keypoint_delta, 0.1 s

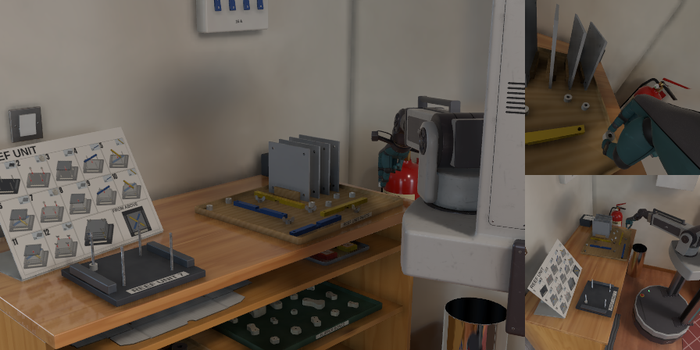R 345 556 2025, -15 99 -1, -5 0 100, 0, tips 15 36 121, 16 63 122, 7 32 71, -8 28 65, -17 31 57. Base. Camera 627, 0 25 97, 100 1 0

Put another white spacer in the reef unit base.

R494449498500500494499500503t501508497i501493499m500500499r500501498l500500501 B500500500
